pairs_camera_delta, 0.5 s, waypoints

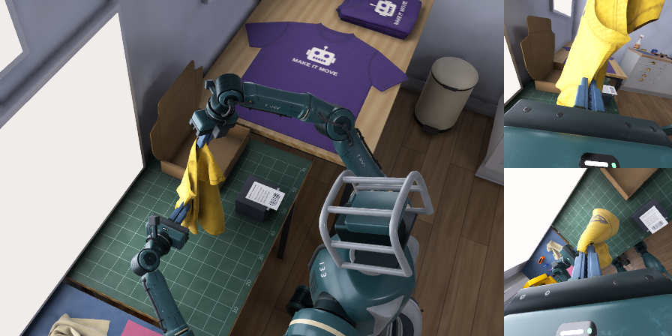R -128 -68 1424, -36 55 75, 79 -25 56, 3. L -192 113 1549, 42 -64 64, 90 38 -20, 3. Base. Camera 1579, 6 -61 -79

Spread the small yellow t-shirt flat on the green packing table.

R: position x=+9 y=+0 z=+5 rotation rx=+7.0 ry=-12.0 rz=-14.5 grip=-3 | L: position x=-3 y=+13 z=-31 rotation rx=-7.6 ry=-5.3 rz=+1.3 grip=+3 | base forward=+0 left=+0 turn_left=+0.0
